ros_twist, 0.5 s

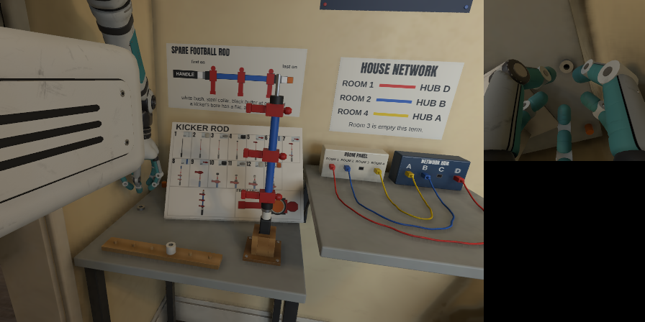R 645 273 86, -2 4 -100, 90 43 0, 43, tips 0 -29 147, 28 -9 146, 17 24 147, -17 24 146, -28 -9 146. Base. Camera 15 -215 422, 92 25 -31, 28 -96 5

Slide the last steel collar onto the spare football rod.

twist: {linear: {x: -0.004, y: -0.001, z: -0.098}, angular: {x: -0.01, y: 0.01, z: -0.02}}
gripper: {position: 0.043}
thumb: {thumb_x: 0.000, thumb_y: 0.000, thumb_z: 0.000}
index: {index_x: 0.000, index_y: 0.000, index_z: 0.000}
middle: {middle_x: 0.000, middle_y: 0.000, middle_z: 0.000}
ring: {ring_x: 0.000, ring_y: 0.000, ring_z: 0.000}
little: {little_x: 0.000, little_y: 0.000, little_z: 0.000}
cmd_vel: {linear: {x: 0.000, y: 0.000}, angular: {z: 0.000}}
